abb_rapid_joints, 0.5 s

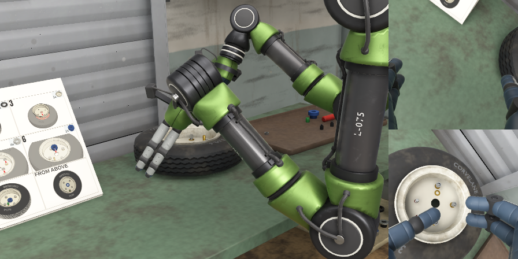R joints -18 35 95 29 -112 52, 692 22 177, 67 19 -72, 67 -56 48, 29, tips 0 -24 129, 12 23 131, -12 22 130. L joints 24 -2 140 48 -93 106, 499 297 152, 58 10 -81, 43 -88 20, 126, tips 0 75 146, 12 -74 146, -12 -74 146. Torso joints 587. Base. Camera -339 933 505, 72 -63 -29, -67 -75 -4
T_ROB_R: MoveAbsJ [-17.6,34.7,95.1,29.4,-111.9,52.4], vmax, fine, tool0;
T_ROB_R: g_MoveTo 29.3;
T_ROB_R: Set_thumb [0.0,-24.0,129.3];
T_ROB_R: Set_index [11.5,22.8,130.6];
T_ROB_R: Set_middle [-11.5,22.1,130.5];
T_ROB_L: MoveAbsJ [24.3,-2.3,139.7,48.1,-93.1,105.5], vmax, fine, tool0;
T_ROB_L: g_MoveTo 126.1;
T_ROB_L: Set_thumb [0.0,74.8,145.6];
T_ROB_L: Set_index [11.5,-74.1,146.4];
T_ROB_L: Set_middle [-11.5,-73.9,146.5];
Set_torso [587.3];
Set_base [0.0,0.0,0.0];

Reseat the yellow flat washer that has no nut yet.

T_ROB_R: MoveAbsJ [-23.2,33.3,93.7,-2.3,-112.1,1.7], vmax, fine, tool0;
T_ROB_R: g_MoveTo 15.2;
T_ROB_R: Set_thumb [0.0,-13.8,125.4];
T_ROB_R: Set_index [11.5,13.6,127.9];
T_ROB_R: Set_middle [-11.5,14.2,127.8];
T_ROB_L: Set_thumb [0.0,74.1,145.9];
T_ROB_L: Set_index [11.5,-73.7,146.3];
T_ROB_L: Set_middle [-11.5,-73.4,146.8];
